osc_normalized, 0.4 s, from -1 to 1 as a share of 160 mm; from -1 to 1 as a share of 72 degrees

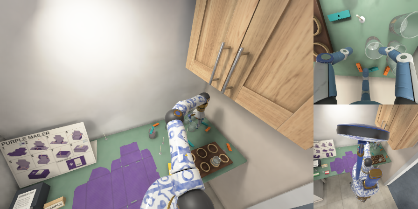R 552 -327 889, -2 0 -100, 94 -35 -2, 71, tips 0 -44 146, 38 22 146, -38 22 146. Base. Head -14 40. Camera 23 131 1606, 75 -18 -64, -24 -97 0

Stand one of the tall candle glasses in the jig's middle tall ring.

[0.147, 0.009, 0.006, -0.001, 0.005, -0.014, -0.01, 0.000, 0.000, 0.000, 0.000, 0.000, 0.000, 0.000, 0.000, 0.000, 0.000, 0.000, 0.000, 0.000, 0.000]
